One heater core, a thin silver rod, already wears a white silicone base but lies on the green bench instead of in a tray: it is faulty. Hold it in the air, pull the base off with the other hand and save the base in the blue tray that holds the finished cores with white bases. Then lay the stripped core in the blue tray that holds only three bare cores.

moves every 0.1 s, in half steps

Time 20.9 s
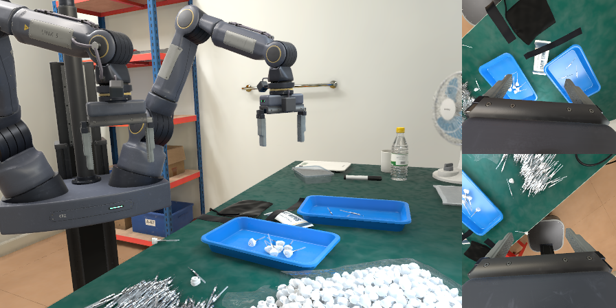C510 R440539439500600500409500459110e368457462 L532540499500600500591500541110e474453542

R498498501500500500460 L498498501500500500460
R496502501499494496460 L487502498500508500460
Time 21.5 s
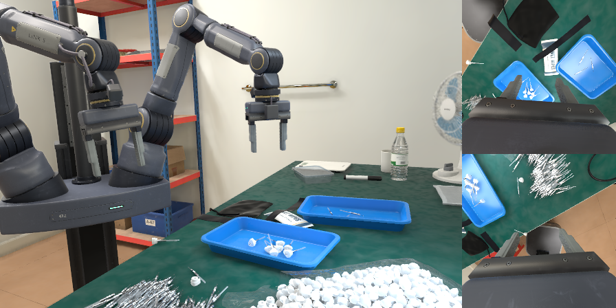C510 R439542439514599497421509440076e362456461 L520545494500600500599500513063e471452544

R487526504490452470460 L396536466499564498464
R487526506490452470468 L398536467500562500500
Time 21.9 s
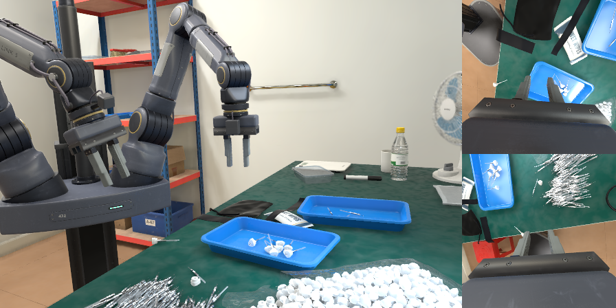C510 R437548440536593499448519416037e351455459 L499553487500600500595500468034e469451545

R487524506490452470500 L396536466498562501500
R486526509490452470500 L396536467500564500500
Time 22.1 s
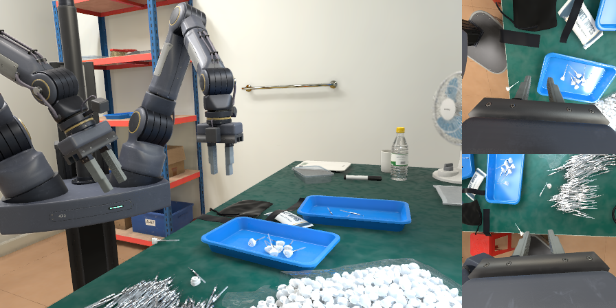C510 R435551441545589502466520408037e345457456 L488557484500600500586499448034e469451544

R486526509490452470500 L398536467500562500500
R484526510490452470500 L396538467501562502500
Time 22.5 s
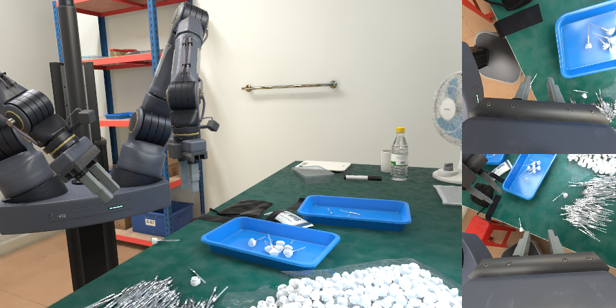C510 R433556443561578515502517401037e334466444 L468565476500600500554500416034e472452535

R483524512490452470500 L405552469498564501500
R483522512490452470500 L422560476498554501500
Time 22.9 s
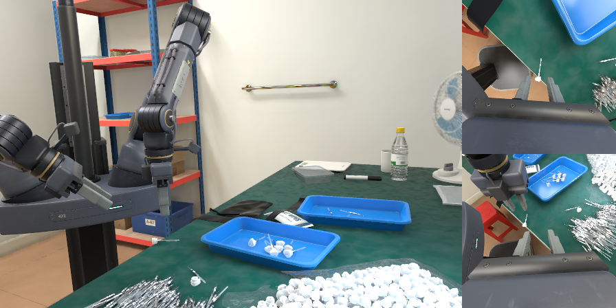C510 R430561444568566531537505407037e320485431 L453578472501600500521500402034e474457518

R492508507493468479500 L486538496498510501500
R496504508496480487500 L498520501498502501500
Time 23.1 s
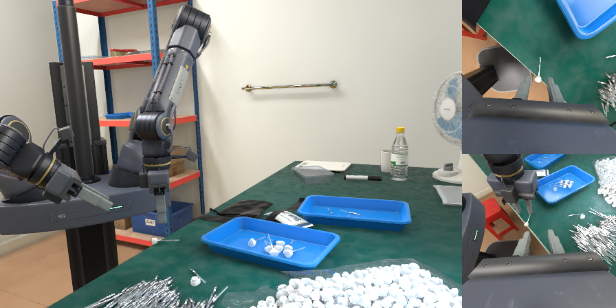C510 R429561445569562537547500412037e317494428 L452581471500600500519500402034e474459513

hold
hold
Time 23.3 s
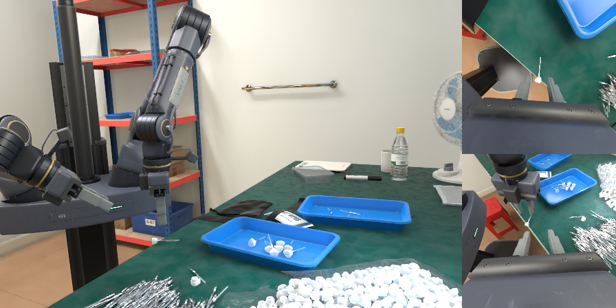C510 R429561445569561538549499413037e316497427 L452582471500600500519500402034e474460512

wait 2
L499500503
hold
R499498503
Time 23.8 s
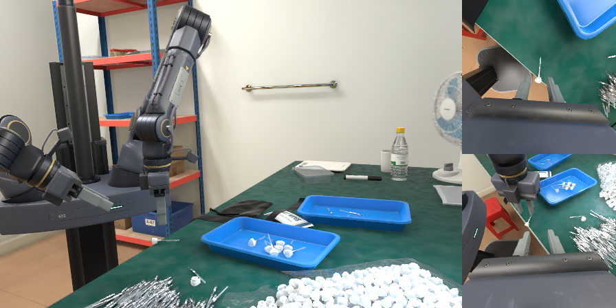C510 R429561445569561538548500413037e316497427 L452582471500600500519500402034e474460512

hold
R499498504500498500500
hold
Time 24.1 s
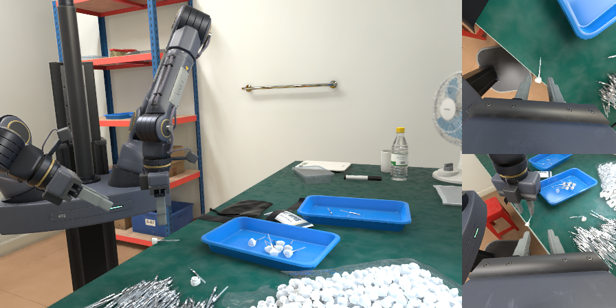C510 R429561445569561539549500413037e316497427 L452582471500600500519500402034e474460512

hold
L500518500
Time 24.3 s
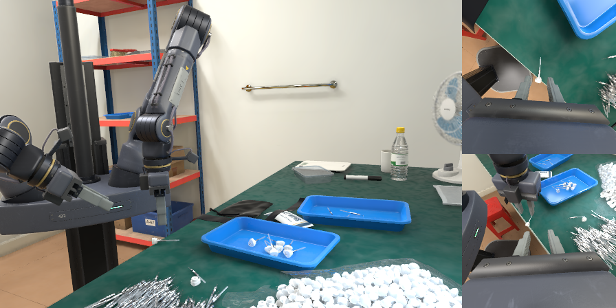C510 R429561445569561539549500413037e316497427 L452582471500600500519500402034e474460512

L500538500
L500554500
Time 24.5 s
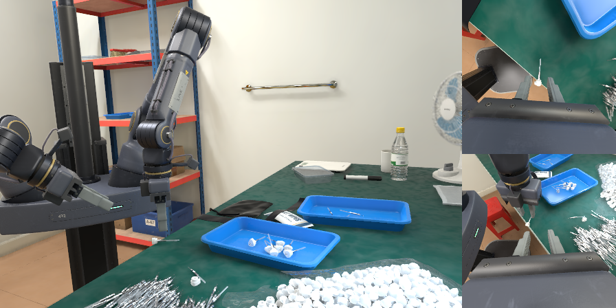C510 R429561445569561539549500413037e316497427 L452587471500600500519500402034e475461508

L498554501
L498542501
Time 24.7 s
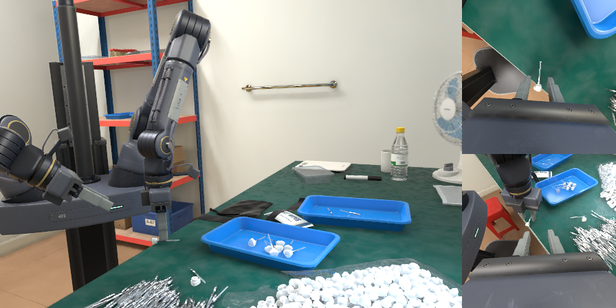C510 R429561445569561539549500413037e316497427 L452593471500600500519500402034e474464502

L500524500
L500510500
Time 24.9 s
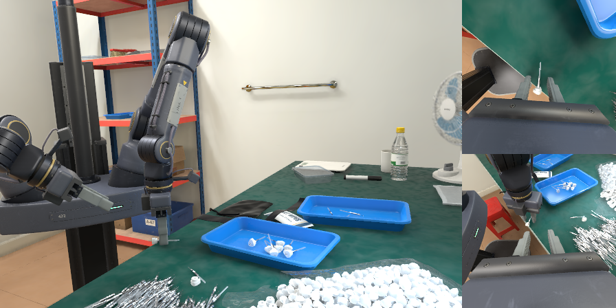C510 R429561445569561539549500413037e316497427 L452595471500600500519500402034e474466499

hold
L498500501
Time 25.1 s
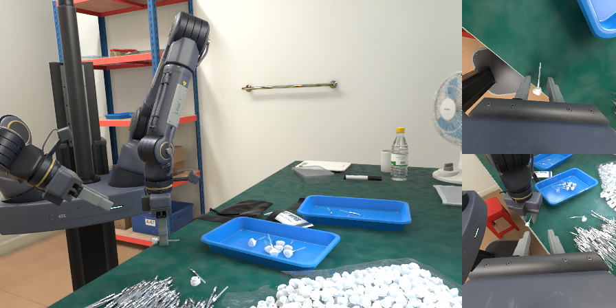C510 R429561445569561539549500413037e316497427 L452595471500600500519500402034e474466499

hold
L501500502500500500466
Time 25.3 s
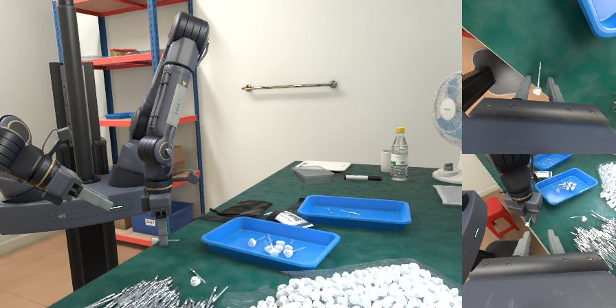C510 R429561445569561539549500413037e316497427 L452595471500600500519500402034e473466499

L501498502
hold
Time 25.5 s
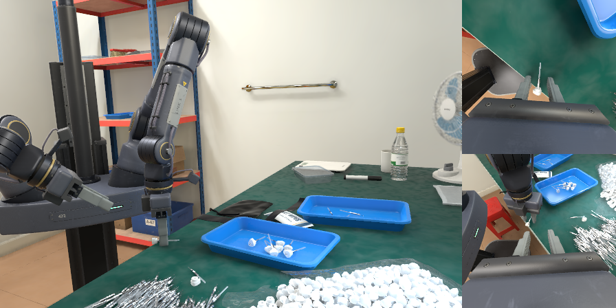C510 R429561445569561539549500413037e316497427 L452595471500600500519500402033e474466499

hold
hold
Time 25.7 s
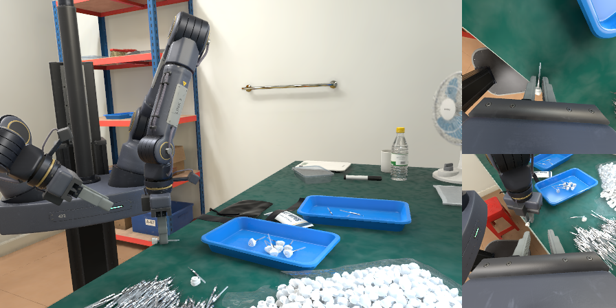C510 R429561445569561539549500413037e316497427 L452595471500600500519500402005e474466499

hold
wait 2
L501498502
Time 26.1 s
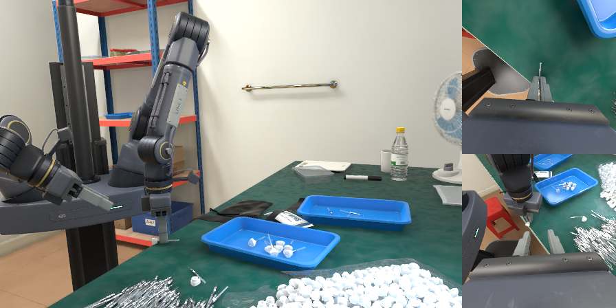C510 R429561445569561539549500413037e316497427 L452595471500600500519500402003e474466499

R506500504 L501484502
R513502508501500497500 L500464500500498500500
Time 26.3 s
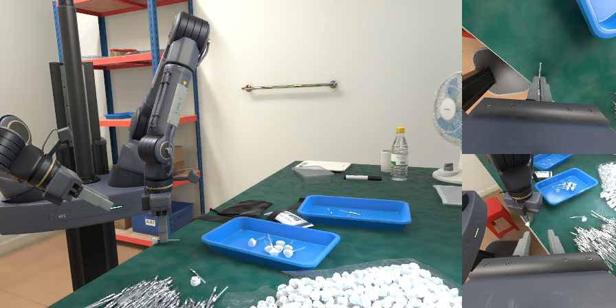C510 R429561445569561539549500413037e316497427 L452594471500600500519500402003e474466500

R527506516504500494500 L504440499500494500500
R540510525506500492500 L509424495500488500500
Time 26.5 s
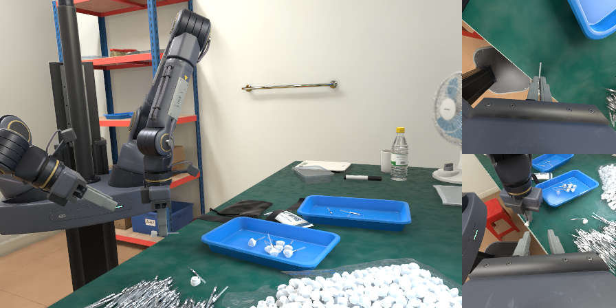C510 R432562447570559540549500413037e318499425 L453588471500600500521500402003e474463505

R555512532504500492500 L521422489500480500500
R565516537503502491500 L532426481501474502500
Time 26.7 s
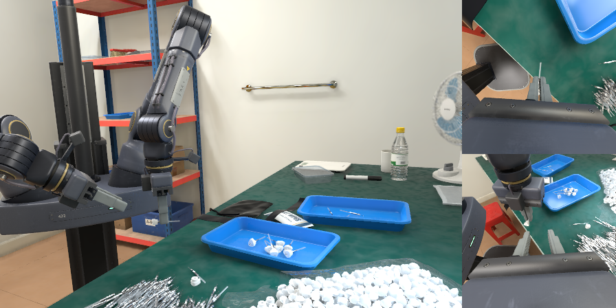C510 R437564450571557541549500413037e322501423 L454580469501600500527499404003e475459513

R565516537503502491500 L539438478501470502500
R553514531506500492500 L539452476500472500500
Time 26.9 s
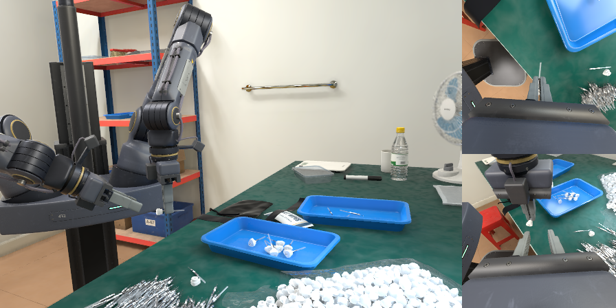C510 R444565454574554541549500413037e329504420 L459573467500600500537500407003e475457518

R537506521504500492500 L530468482500476500500
R522504514503500495500 L520480489500482500500
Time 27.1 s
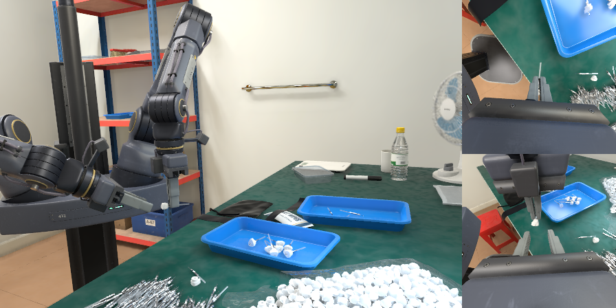C510 R449566456575551542549500413037e333508419 L462570465500600500545500411003e475457520

L509492497
R501500502 L502498499499498498500
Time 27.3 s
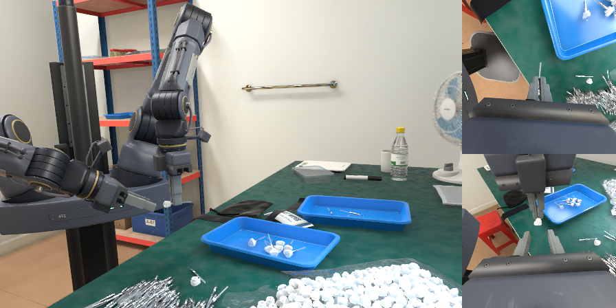C510 R450567457575550543549500413037e334508419 L463569464499600500549500413003e475457521

hold
hold
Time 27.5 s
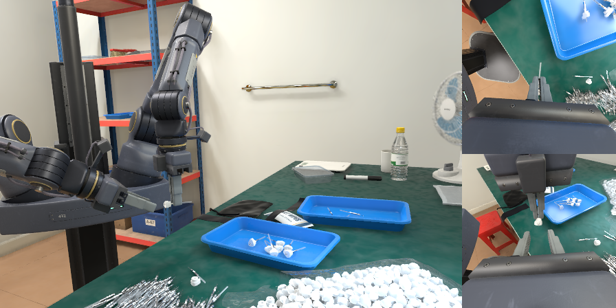C510 R450567457575550542549500413037e334508419 L463569464500600500549500413003e475457520

R501498502
L501498502
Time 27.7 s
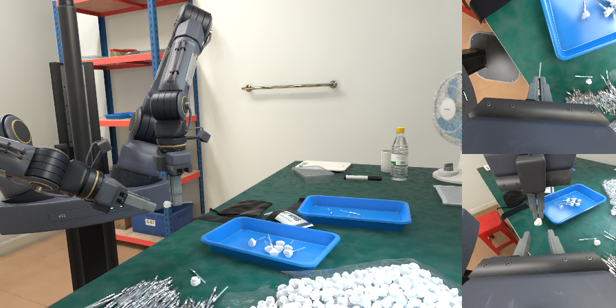C510 R450567457575550542549500413037e334508419 L463569464500600500549500413003e475457520

R506500506
R519502513
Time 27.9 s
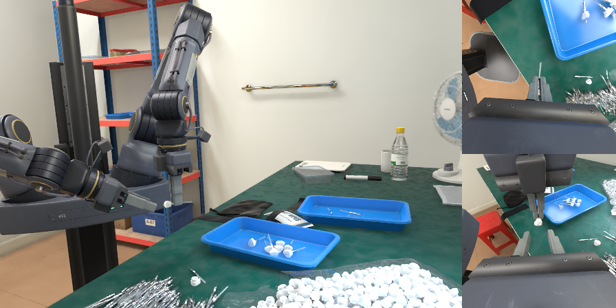C510 R450567457575550542549500413037e335508418 L463569464500600500549500413003e475457521

R532502521
R538502525
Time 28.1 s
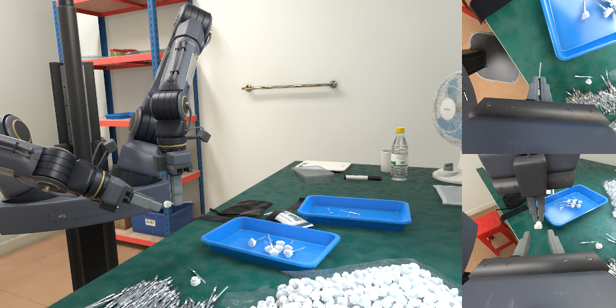C510 R453567459575550542549500413037e339508418 L463569464500600500549500413003e475457521

R533502523
R522502514
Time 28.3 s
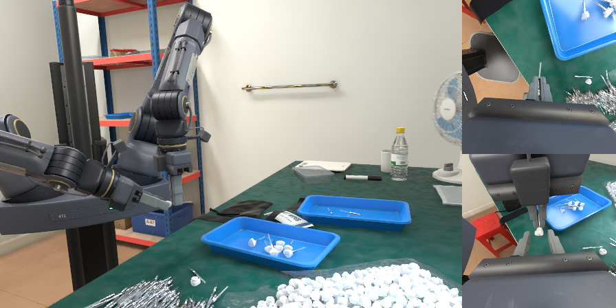C510 R457568461575550543549500413037e343508418 L463569464500600500549500413003e475457520

R511500507
hold
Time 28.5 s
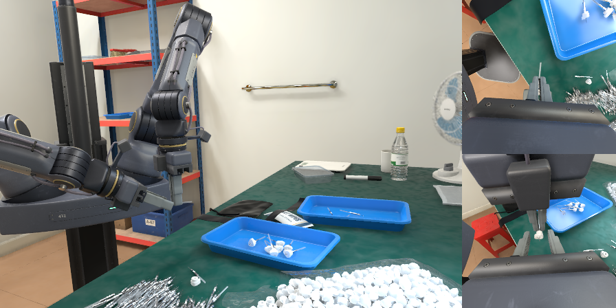C510 R459568462575550542549500413037e345507418 L463569464500600500549500413003e475457520

hold
R499498503
hold
R499498503500500500464
hold
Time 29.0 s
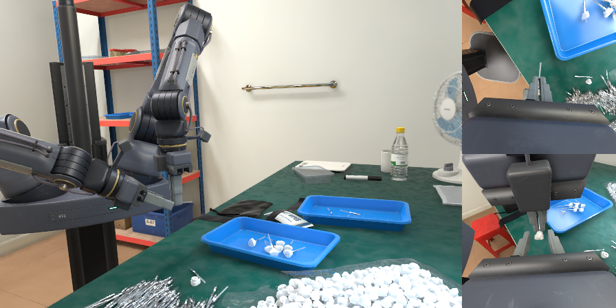C510 R459568462575550542549500413037e345507418 L463569464500600500549500413003e475457521

hold
hold
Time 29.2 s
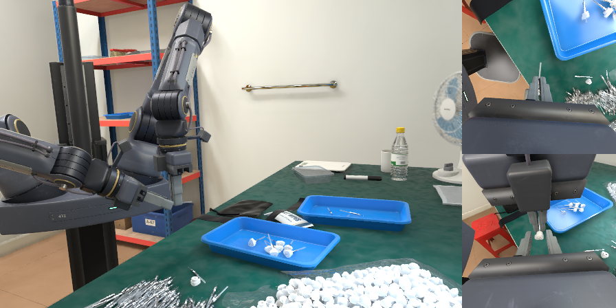C510 R459568462575550542549500413022e345507418 L463569464500600500549500413003e475457521

hold
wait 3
R497500499
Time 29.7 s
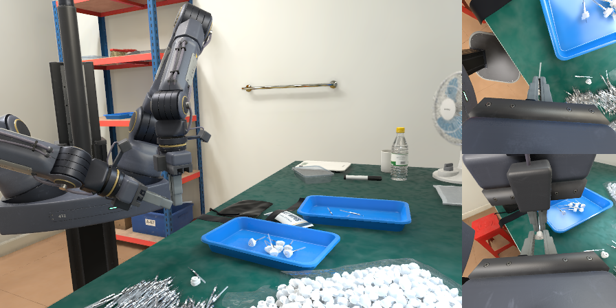C510 R459568462575550542549500413018e345507418 L463569464500600500549500413003e475457521

R492498496
R483498493
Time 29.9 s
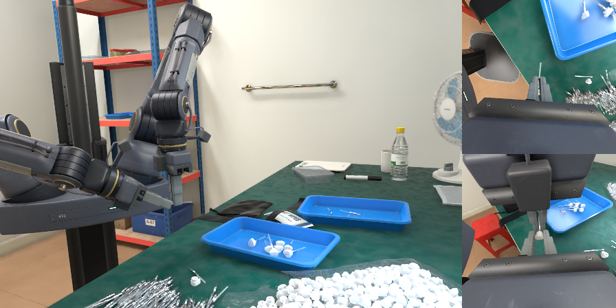C510 R459568462575550543549500413018e345508418 L463569464500600499549500413003e475457520

R472496486
R464496481
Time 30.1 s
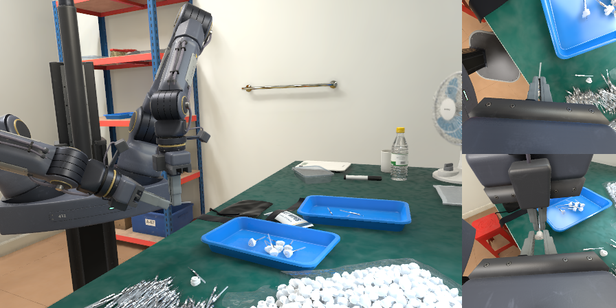C510 R457567461575550543549500413018e342508418 L463569464499600499548500413003e475457520

R461494479
R473496488
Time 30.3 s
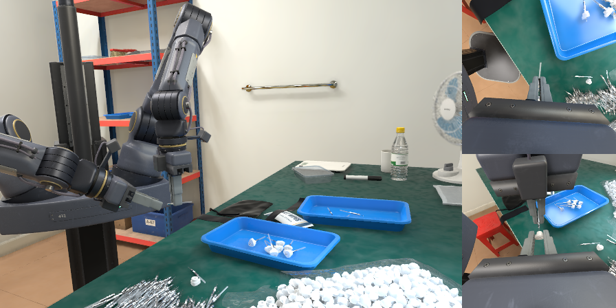C510 R453567458575550542549500413018e337508418 L463569464500600500549500413003e475457521

R486498496
hold
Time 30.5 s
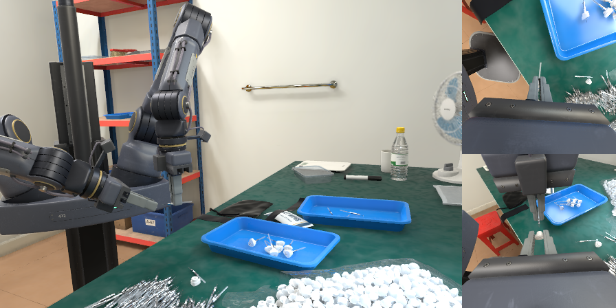C510 R451567458575550542549500413018e336508418 L463569464500600500549500413003e475457521

hold
hold
L516500505
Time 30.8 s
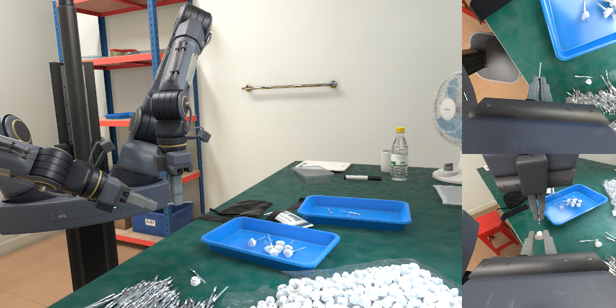C510 R451567458575550542549500413018e336508418 L463569464500600500549500413003e475457521

R501498502 L542502511500502500500
R507500502499502503500 L576504519500504500500
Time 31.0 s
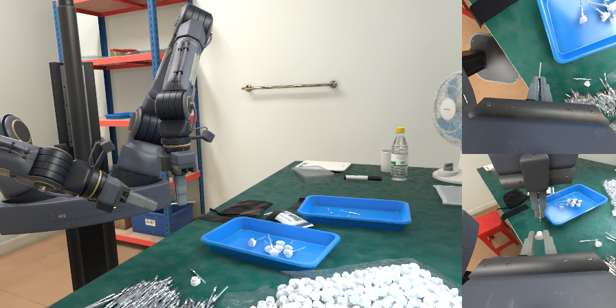C510 R451567458575550542549500413018e336508418 L467569465500600500548500412003e476457522

R515502501497504509500 L599506524
R530506502493506517500 L615508527501504497500
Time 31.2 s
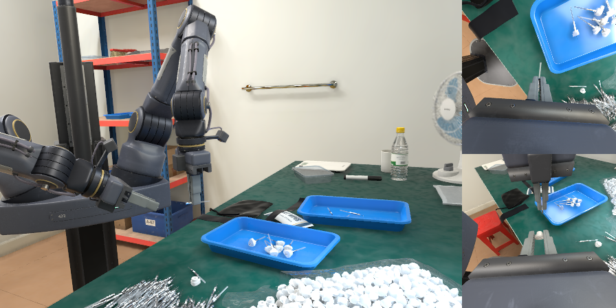C510 R452567458574553541548501412018e338505419 L477570467500600500547500412003e478457524

R545506502492508520500 L617508528501504497500
R558506502491510522500 L615508527501506497500
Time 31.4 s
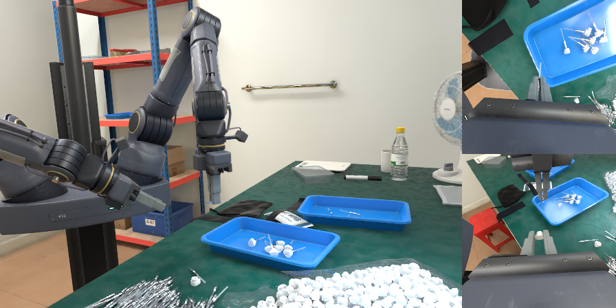C510 R457568458572559538546502411018e347498421 L489571470500600501546500411003e481459526

R565508504491510522500 L616508526499506498500
R569508504491510522500 L616508526499506498500
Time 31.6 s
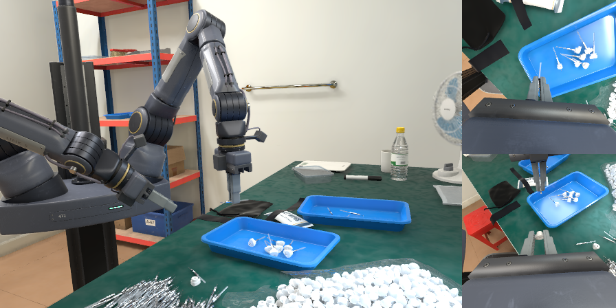C510 R464569458568566533542502409018e358491426 L501572472501600501544500410003e484460528

R568508502491510522500 L615506527499504498500
R568506502491510522500 L615506527501504497500
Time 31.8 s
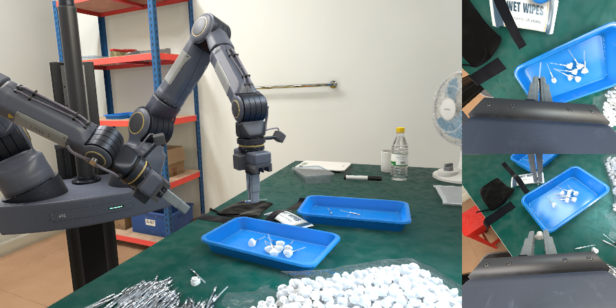C510 R471570458563572529539503408018e368486431 L513573475501600500542500409003e487463529

R567506505491510522500 L615506527501504497500
R565506504491510522500 L612508526501506497500
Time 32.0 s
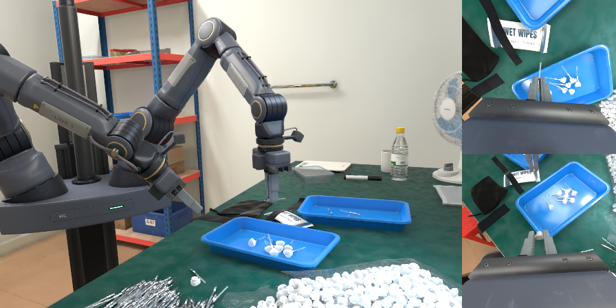C510 R478571458558577525536503407018e378483438 L525574478501600501541500409003e491466529

R565508504491510522500 L614508525
R563516504491510522500 L612506526499504496500
